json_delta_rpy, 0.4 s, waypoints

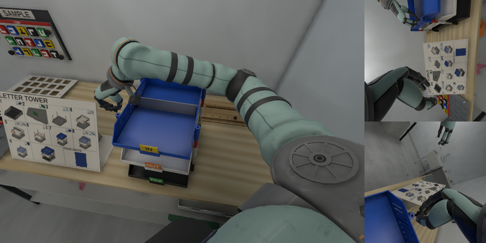R 506 -89 321, 22 -14 -97, 52 86 0, 10, tips 13 28 104, 18 50 105, 3 51 105. L 508 245 396, 55 44 -71, -53 84 10, 28, tips 13 -19 105, 18 -59 106, 3 -59 105. Base. Head -34 46. Camera 74 -45 671, 55 -39 -73, -56 -83 2

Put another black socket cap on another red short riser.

{"right": {"position": {"x": -0.4, "y": -1.9, "z": -0.5}, "grip": 0.00, "thumb": {"thumb_x": 0.3, "thumb_y": 4.2, "thumb_z": -1.1}, "index": {"index_x": -0.8, "index_y": -4.2, "index_z": -1.7}, "middle": {"middle_x": 0.1, "middle_y": -1.4, "middle_z": -0.7}}, "left": {"position": {"x": 0.0, "y": 0.1, "z": 0.0}, "rotation": {"roll": 0.0, "pitch": -0.1, "yaw": 0.0}, "thumb": {"thumb_x": 0.1, "thumb_y": -0.1, "thumb_z": 0.0}, "index": {"index_x": -0.2, "index_y": 0.3, "index_z": -0.8}}, "head": {"pan": 0.0, "tilt": -0.1}}
